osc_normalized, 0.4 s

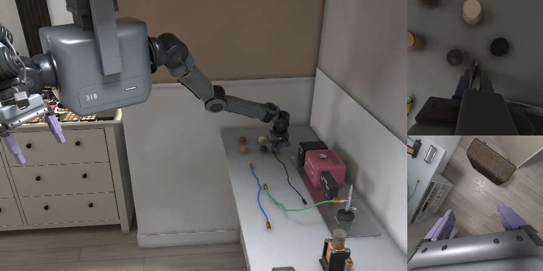R 357 -277 538, 23 17 -96, 30 -95 -10, 94. L 22 808 31, -31 14 -94, 41 91 0, 26. Base. Camera 1224 -345 962, -76 46 -46, 53 85 -3

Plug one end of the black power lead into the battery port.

[0.000, 0.000, 0.000, 0.000, 0.000, 0.000, -1.00, -0.023, 0.025, -0.086, 0.000, 0.000, 0.000, 0.45, 0.000, 0.000, 0.000]
